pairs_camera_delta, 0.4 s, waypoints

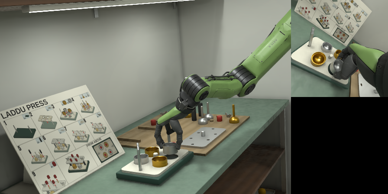R 82 160 1367, 10 97 21, -82 -4 57, 43, tips 15 18 124, 25 75 125, 7 76 126, -10 44 55. Base. Camera 521, -10 -97 -21

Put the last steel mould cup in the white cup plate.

position x=-1 y=+7 z=+2 rotation rx=+0.6 ry=-1.2 rz=-1.9 grip=-15 thumb thumb_x=+2 thumb_y=+18 thumb_z=-3 index index_x=-2 index_y=-9 index_z=-2 middle middle_x=+0 middle_y=-7 middle_z=-2 ring ring_x=+0 ring_y=-1 ring_z=+1 | base forward=+0 left=+0 turn_left=+0.0
